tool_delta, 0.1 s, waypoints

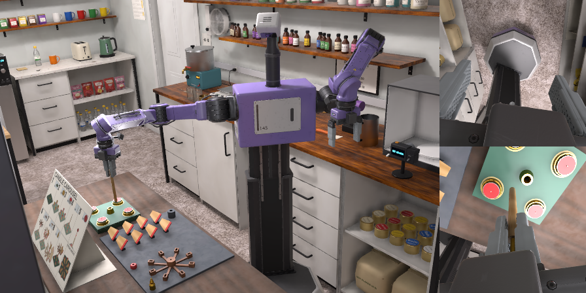R -500 777 1680, 0 100 -1, -95 1 30, 11. L 414 630 1529, 0 100 0, -94 0 -34, 94. Base. Camera 987, -2 38 93, 100 7 0

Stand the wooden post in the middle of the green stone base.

R506532518499499500489 L501500500 B500500500
